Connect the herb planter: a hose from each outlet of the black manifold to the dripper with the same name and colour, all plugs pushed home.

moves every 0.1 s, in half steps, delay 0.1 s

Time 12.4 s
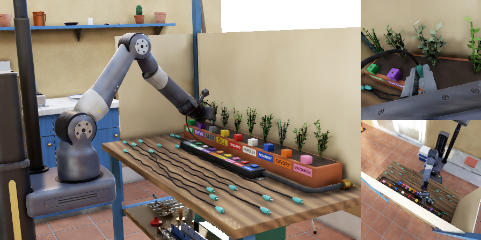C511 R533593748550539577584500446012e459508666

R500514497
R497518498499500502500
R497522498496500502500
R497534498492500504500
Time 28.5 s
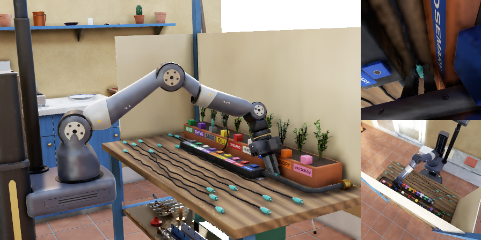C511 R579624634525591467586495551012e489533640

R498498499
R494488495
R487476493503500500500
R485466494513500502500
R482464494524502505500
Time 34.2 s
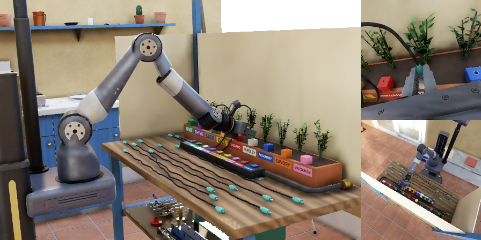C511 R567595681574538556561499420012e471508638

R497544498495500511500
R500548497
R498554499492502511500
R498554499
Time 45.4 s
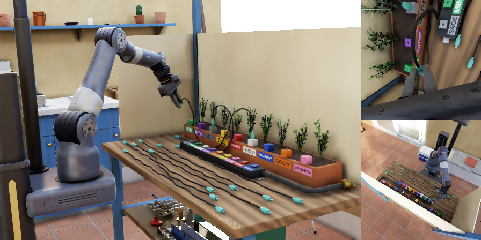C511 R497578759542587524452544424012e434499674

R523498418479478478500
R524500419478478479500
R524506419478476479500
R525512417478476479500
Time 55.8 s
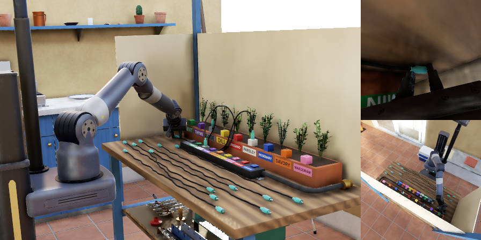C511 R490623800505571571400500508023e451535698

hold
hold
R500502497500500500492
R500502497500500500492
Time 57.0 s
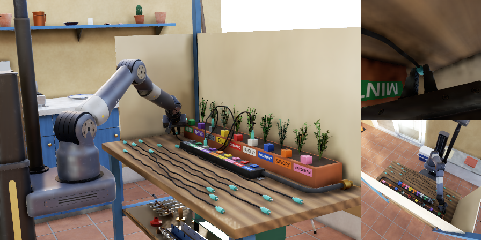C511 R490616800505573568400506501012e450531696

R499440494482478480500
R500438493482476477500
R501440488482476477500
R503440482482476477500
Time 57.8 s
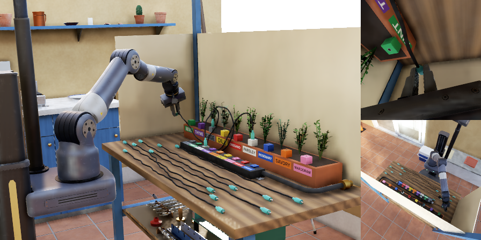C511 R491591793511587548414533462012e445521692

R504454456482476477500
R502458452482476477500
R505464449481476479500
R504468446481476479500
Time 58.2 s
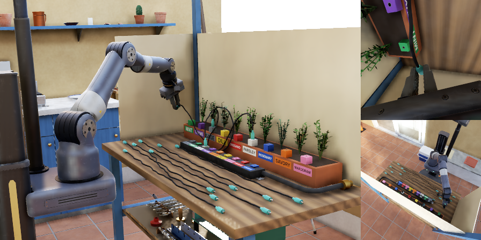C511 R492583783519590539429540442012e442513687

R507474443480478476500
R506478440480478476500
R503482441481476479500
R506488437482476477500
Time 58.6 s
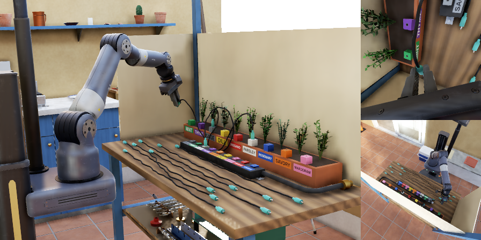C511 R494578771528591531449541425012e438505680

R507494439482476477500
R507500439481476479500
R506506440481478479500
R506514440482478477500
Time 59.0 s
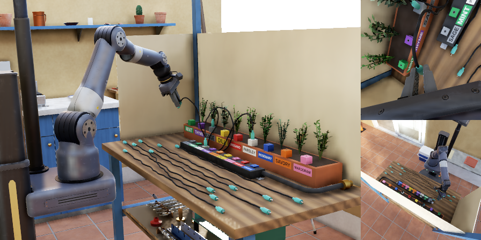C511 R496578758539589524470537412012e434499673

R507522443482476477500
R509530450482476477500
R512536457482478477500
R517542466482478477500
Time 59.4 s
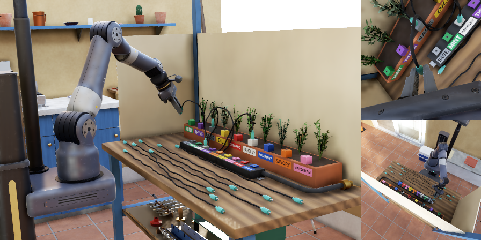C511 R498585747550584521493528404012e432496669

R522548474481476479500
R523552482481476479500
R524550490482476477500
R524548495484478478500
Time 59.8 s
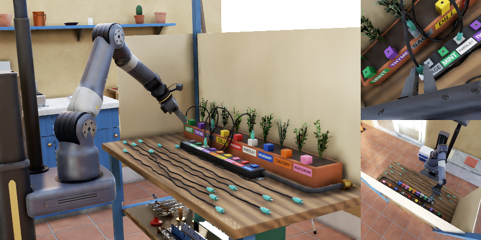C511 R503596743560577519515513402012e435499673

R524544498485480479500
R522536501489484485500
R517530500491488489500
R513520499495494494500
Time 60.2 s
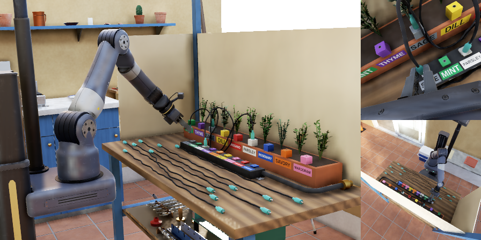C511 R508605744567571520528501404012e438504679

R507512497500498497500
R504504498
R501500498500500500500
hold
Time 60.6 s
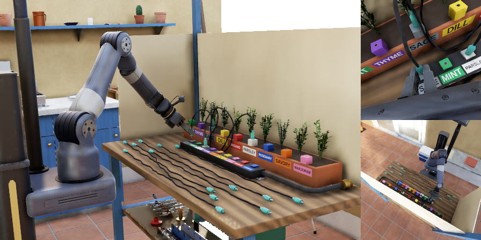C511 R509607744568571521529500404012e439505680

hold
R498506499500498497500
R498516499498496496500
R500518500
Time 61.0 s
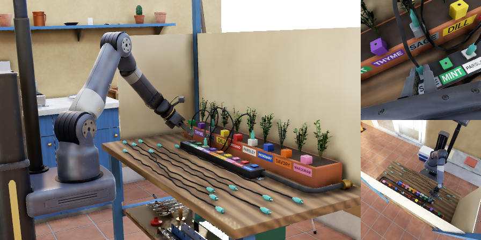C511 R509609744568570521530499405012e440506681

R501516498
R500518497499500502500
R498522496499500504500
R498530496498500506500
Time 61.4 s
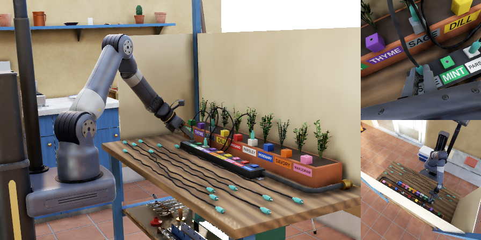C511 R509611744568570521531498405012e441508682

R496540495496500509500
R495544496497500510500
R496548495497500510500
hold
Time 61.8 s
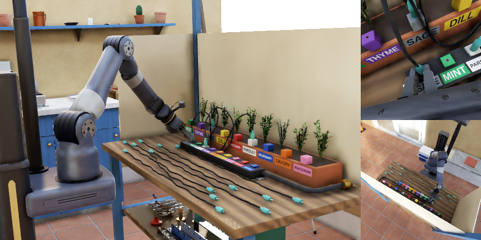C511 R509613744568570521530499405012e441509683

hold
R495524496497498508500
R497512498498498503500
R497502498
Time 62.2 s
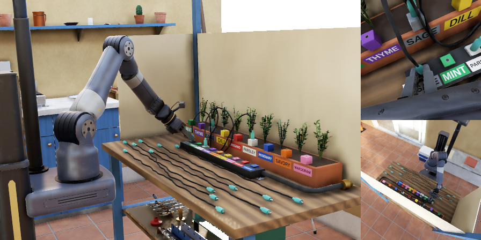C511 R509614744568570521531498405012e441509683

R497496498500500500500
hold
hold
hold
R497496498500500500510
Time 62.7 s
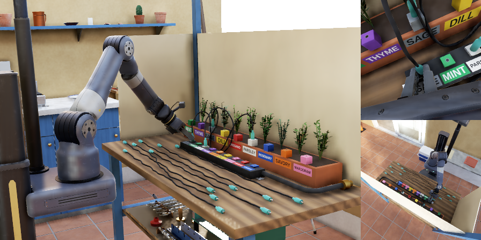C511 R509614744568570521531498405012e441509683

R497496498500500500508
hold
hold
R495492496
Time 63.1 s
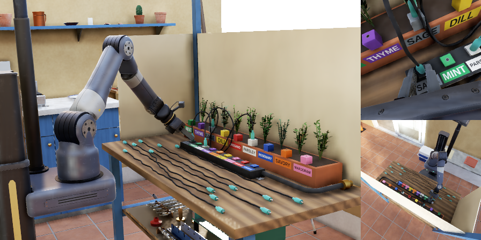C511 R509613744568570520531498405020e441509683

R487482493
R475466490496498499500
R462448485490496497500
R454432474482492494500
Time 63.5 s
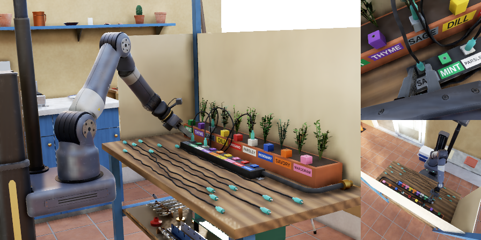C511 R503606743568570519532494405020e436504679

R458424459475490494500
R475424440469490492500
R503432421467488494500
R526444410466488495500
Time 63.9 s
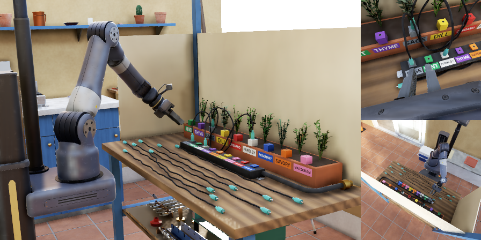C511 R498590730571570510540472412020e429494667

R538456407466490495500
R543464403465490497500
R549470402466488500500
R550474400466488500500
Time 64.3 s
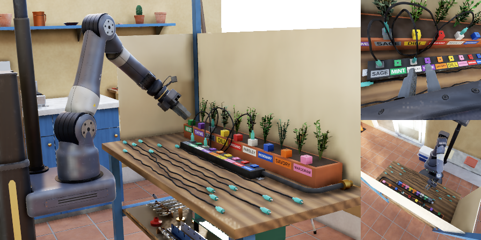C511 R508582710572570499546451426020e428489656

R550480400464488501500
R550484403466490503500
R552488404468490504500
R552490402466488505500
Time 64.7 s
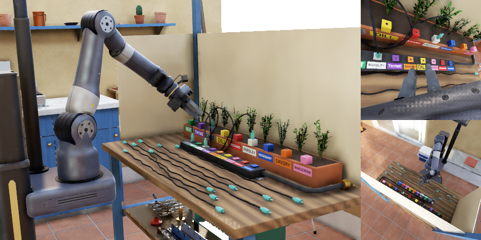C511 R519579689571569487553435445020e430487648

R550492400465488507500
R550496403467490508500
R549498405469490509500
R550500403467488511500
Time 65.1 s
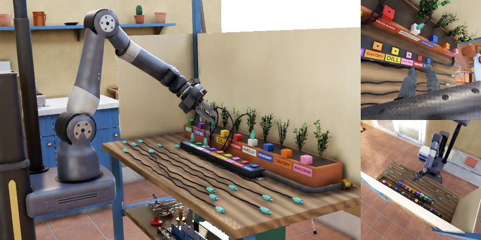C511 R531578667568569476562428468020e434487643

R550502403469488512500
R550504403469488512500
R550506403469488515500
R549508405471490516500
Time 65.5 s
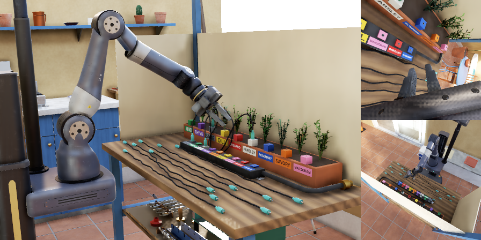C511 R542579646563569466571430491020e441489640

R549510405471490516500
R548514406472488519500
R549518405472488519500
R548520406473488520500
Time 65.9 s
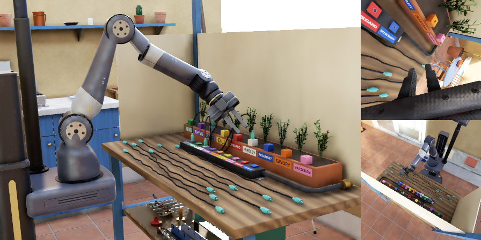C511 R554582625557570456580441512020e452493636

R547522408475488521500
R547526408476488522500
R547532408476486522500
R545538411476486522500
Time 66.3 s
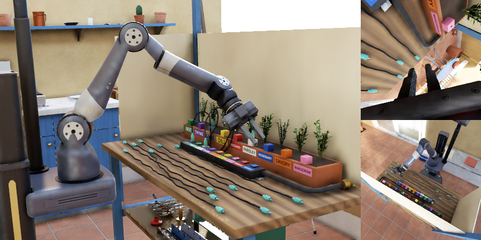C511 R565588605550570449587460529020e465501630

R543544417478488524500
R540554421480488525500
R538562427481488526500
R531566436482488524500
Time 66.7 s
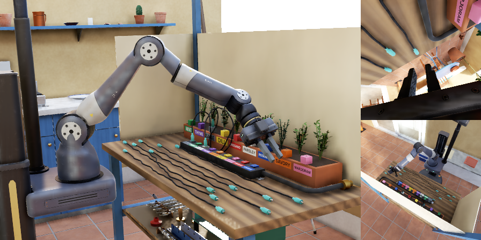C511 R574600587541571442589483542020e478514624

R525566449486488522500
R519556464490490517500
R511542478492494511500
R505526486
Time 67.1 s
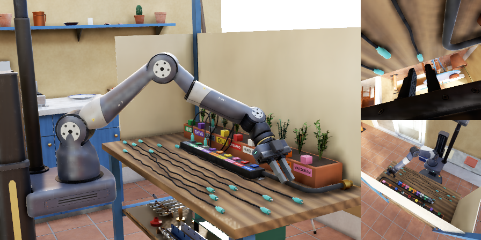C511 R579613579535571439587499549020e487526620

R503514492499500502500
R500508497
R498502499
hold
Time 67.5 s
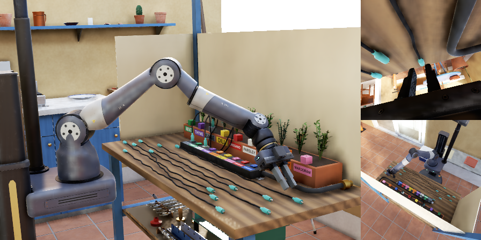C511 R579616578535571439587500549020e488528620

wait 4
R498498503
hold
hold
hold
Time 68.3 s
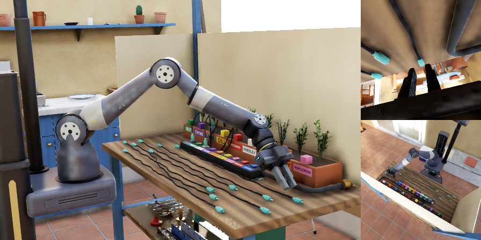C511 R579616578535571439587500549020e488528620

R507512487500502500500
R514524473500506500500
R515530469500506500500
R512526474
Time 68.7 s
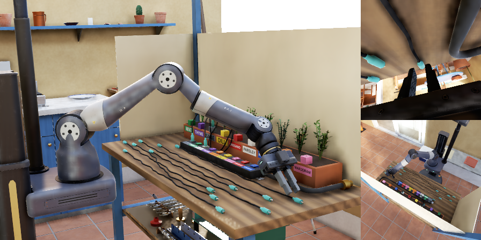C511 R582620574533571438589500546020e491534618

R506522482
R504514488
hold
R500504497
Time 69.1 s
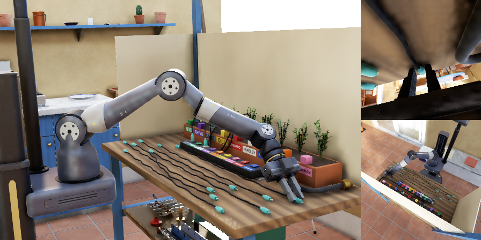C511 R583623571533571437589500546020e492538616

hold
R500504497500500500480
hold
hold
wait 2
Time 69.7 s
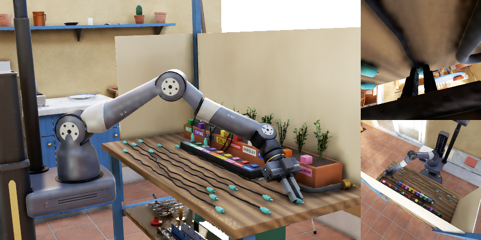C511 R583623571532571437589500546012e492538616

hold
R498496499
R498482499
R499458502506500499500
R498436503516502499500
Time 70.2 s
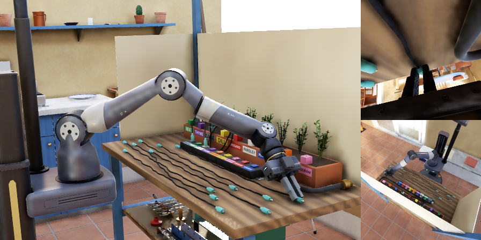C511 R584619571533572439589499546011e491535616

R491420509526502499500
R489408519533502499500
R479408536536502499500
R471416558538502498500
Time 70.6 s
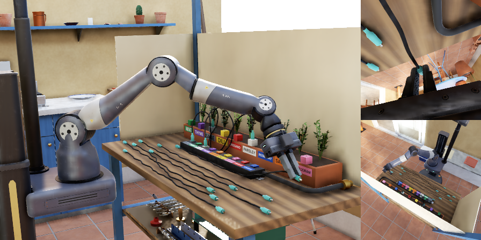C511 R581601575532584456589488543011e484522614

R462428576537504500500
R458440585537504500500
R456452592537506500500
R452458596537508500500
